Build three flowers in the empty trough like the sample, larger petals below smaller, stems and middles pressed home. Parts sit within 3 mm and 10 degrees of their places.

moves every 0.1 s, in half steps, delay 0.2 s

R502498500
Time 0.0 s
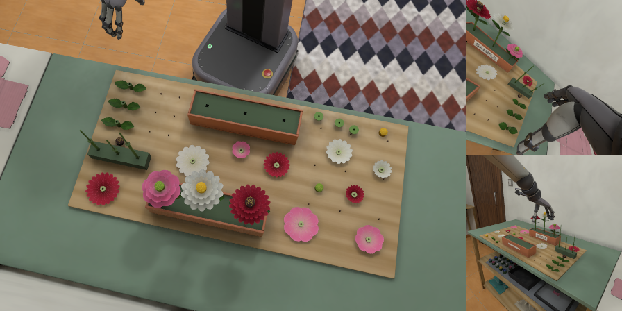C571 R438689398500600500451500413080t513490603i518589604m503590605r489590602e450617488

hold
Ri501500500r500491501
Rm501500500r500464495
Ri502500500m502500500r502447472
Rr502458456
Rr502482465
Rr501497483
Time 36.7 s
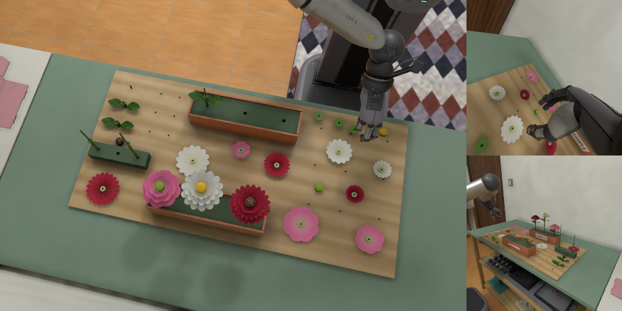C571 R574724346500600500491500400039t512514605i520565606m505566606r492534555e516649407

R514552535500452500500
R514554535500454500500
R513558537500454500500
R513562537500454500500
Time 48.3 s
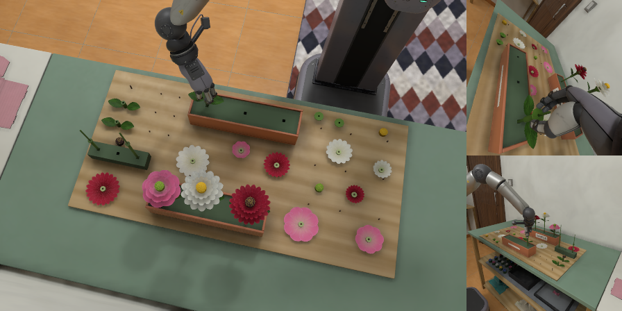C571 R477731373500600500554500416020t512523605i520555606m505556606r492535551e515639419

Rt501453484i499542487m499543489r496557542
Rt502467485i497531485m498535486r498574521
Rt501481488m498520490r500555499
Rm499509494
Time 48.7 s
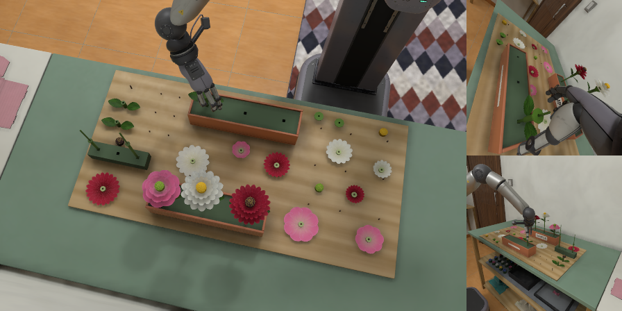C571 R477731373500600500554500416080t512481598i520600597m505595600r489568597e515639419

Rm500505497r501510494
R503496505t500498498
R503482505
R503464505e507498487
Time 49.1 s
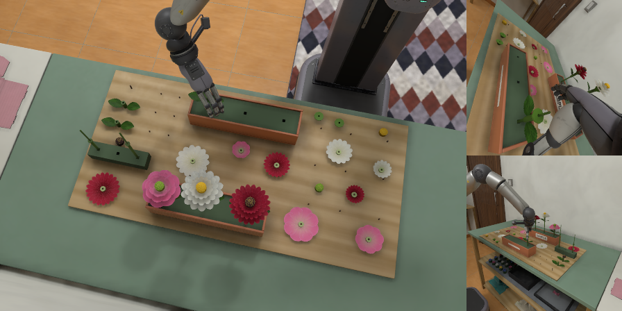C571 R477731373500600500554500416080t512470590i518610590m503610592r490609589e515639419

R506442503e514488488
R506426503e519482487
R506408503e527478487
R504394503e532476484
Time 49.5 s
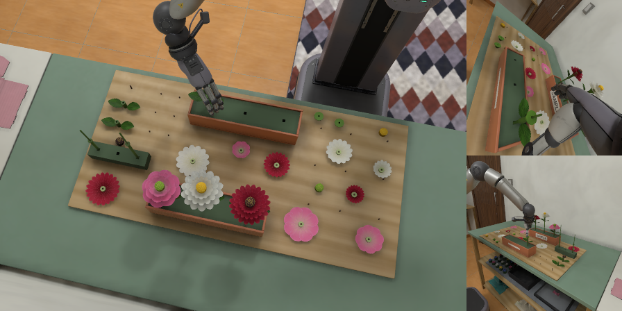C571 R477726373500600500554500416080t512469589i518610590m503610591r490611587e516636421

R503386505e538476471
R503386505e537480468
R504402503
R504424503
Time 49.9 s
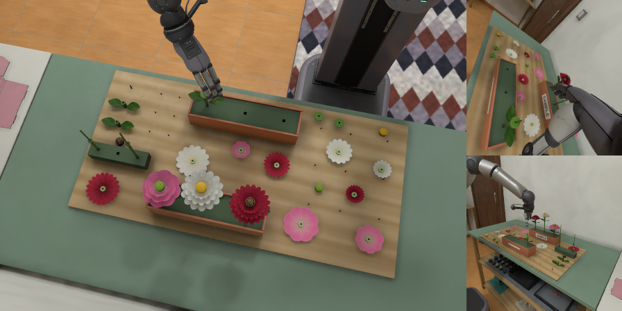C571 R477706373500600500554500416080t512469589i518610590m503610591r490611587e523629422

R504452503
R504474503
hold
hold
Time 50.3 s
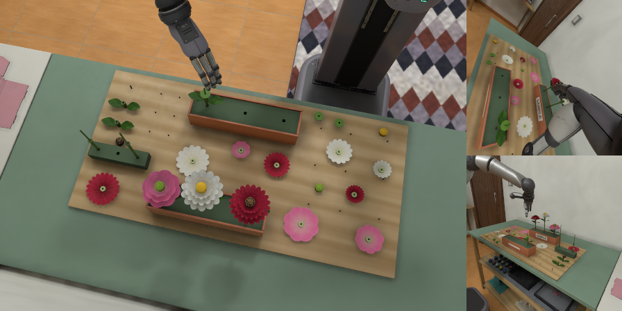C571 R477694373500600500554500416080t512469589i518610590m503610591r490611587e528624422

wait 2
R505502497496500501500
R508506481489496506500
R511514455478492510500
R516520426466488516500
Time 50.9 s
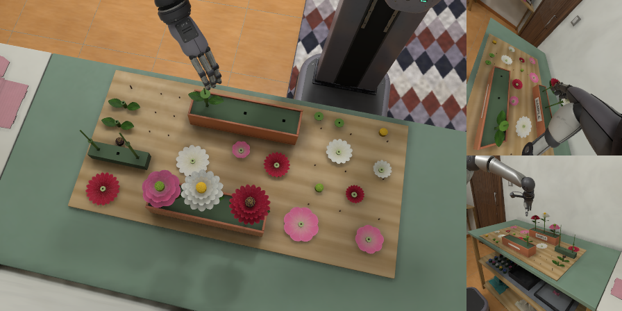C571 R477693372500600499554499416080t512469589i518610590m503610591r490611587e528624422

R524524397455486522500
R532522376446488526500
R543518362441490532500
R552510355440496535500
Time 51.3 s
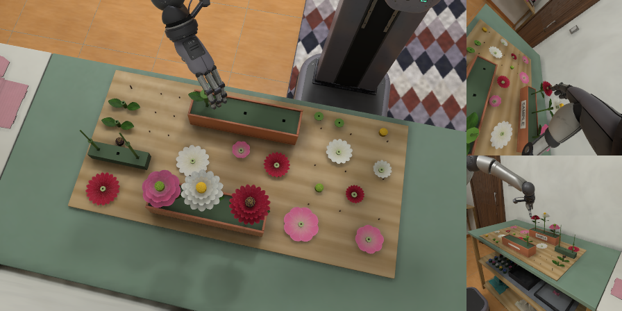C571 R480697358491597478560488421080t512469589i518610590m503610591r490611587e527625422

R562506357446502539500
R574504369456510538500
R580504391471518533500e481532472
R578502419490526520500e480530476
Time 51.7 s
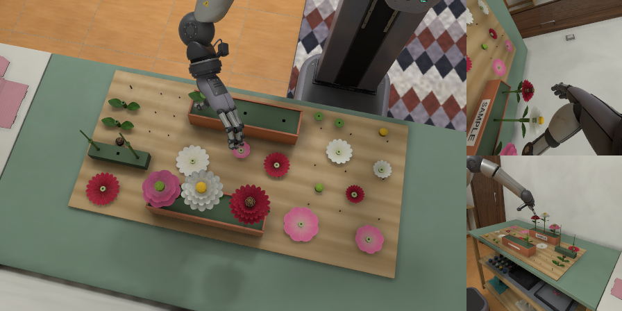C571 R488698332474581448566475429080t512469589i518610590m503610591r490611587e525627422

R571500448506536501500e484528475
R564500473518544481500e487526473
R554496492523552466500e489526473
R545490509527558456500e489524473
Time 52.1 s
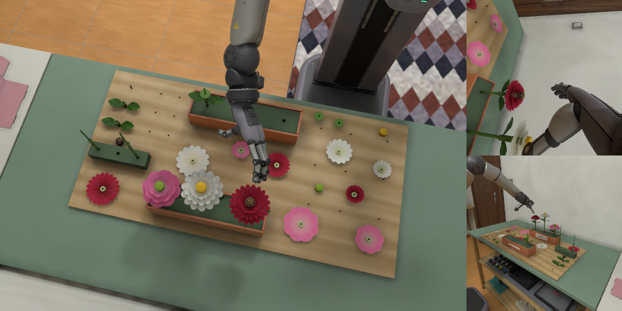C571 R499698317458575449556478420080t512469589i518610590m503610591r490611587e521629424

R543486522528560450500e488524477
R547484531527556446500e477532483
R540482536525554446500e475536483
R534480535522550449500e479532480
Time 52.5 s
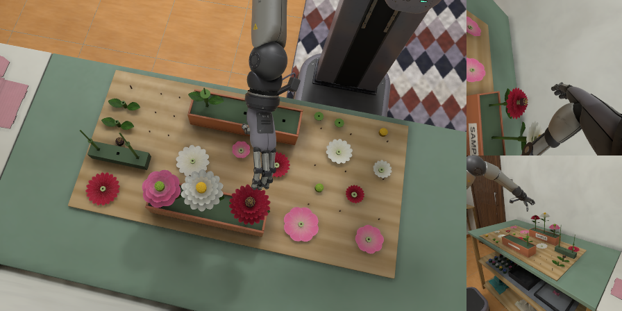C571 R506697318467591476520482404080t512469589i518610590m503610591r490611587e520630424

R528480534520542457500e486526475
R525482531517534466500e493520472
R519486526513526476500e498516469
R513490519509516485500
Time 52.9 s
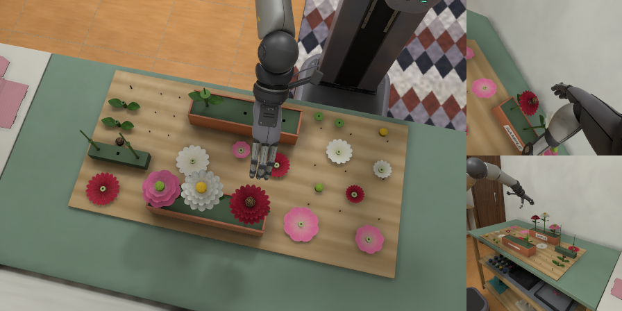C571 R512693324491599495488494401080t512469589i518610590m503610591r490611587e516633427

R508496512503508493500
hold
hold
hold
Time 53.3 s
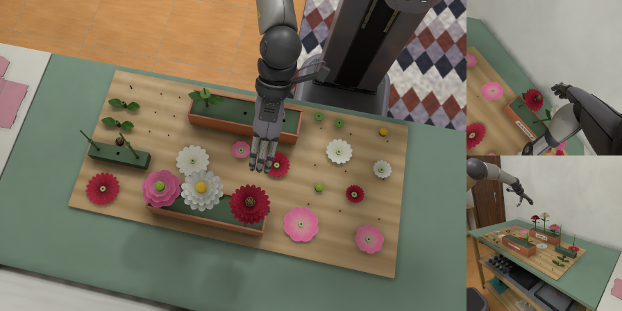C571 R514692326500600500479500402080t512469589i518610590m503610591r490611587e515634428

R511498494500498500500t500503503i500495504m500496504r500496504
R520502481500494500500t500510508i500487509m500488509r500488510
R533526466502490500500t500511509i500488509m500487509r500488509
R543556453502484502500t500509507i500495504m500494504r500494504
R552584443500480502500t500505503i500497502m500496502r500496502
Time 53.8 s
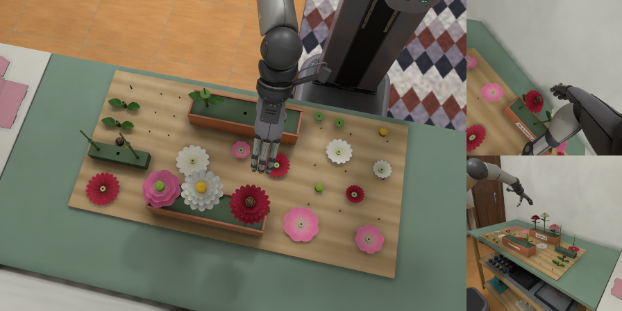C571 R515692325501600500480500402080t512472592i518605594m503606595r490606592e516634427

R557598437498474500500t500499500m500499501
R557606437498470500500t500495496i500496502m500497501
R557608437500468500500t500498499i500499501m500499501
R554610439500466502500t500503501
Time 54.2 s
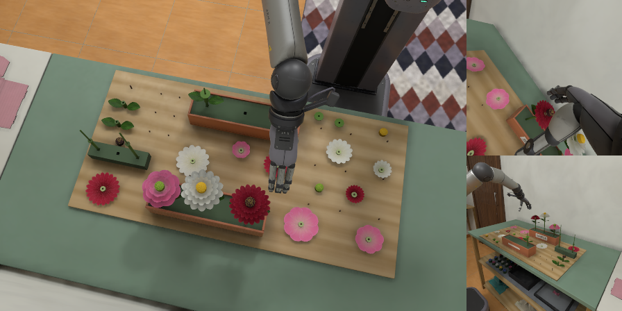C571 R523704315500600501491501400080t512481599i518598599m504598601r490598597e518638415

R554614443498466502500t500505502i500499500
R548618452498468502500i500500499
R542620459498470500500t501500500i500501500
R534618470498474500500t500500501i500501500
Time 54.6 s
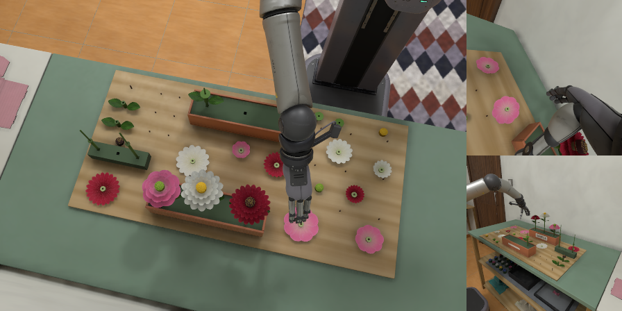C571 R532722303500600501511501401080t512481599i518596600m504597602r490598598e521650400

R526610481498480500500
R518588493498486502500
R512562502
R507534505500496502500t500500499
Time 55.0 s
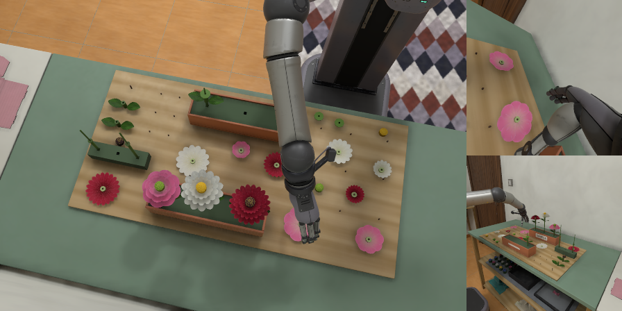C571 R537741296500600501525501403080t513482599i518597600m504597602r490598598e524668390

R505514507
hold
hold
R507496507
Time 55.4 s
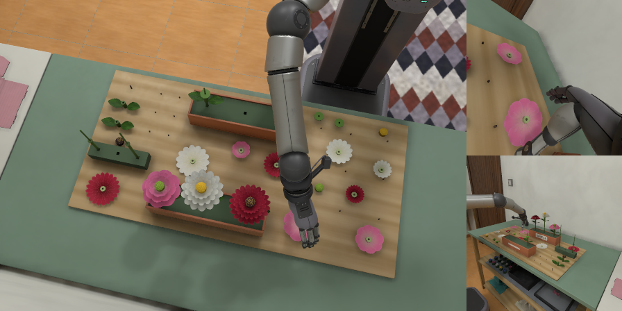C571 R538752295500600501530501405080t513482599i518596600m504597602r490598598e526675388

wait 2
R504496509
R504502509
R504514509
R505528507
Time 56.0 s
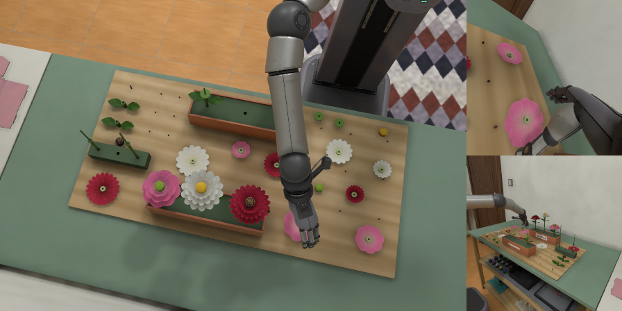C571 R538752295500600501530501405080t513482599i518596600m504597602r490598598e526675388

R505542507
R504542509
R506536511
R506522511
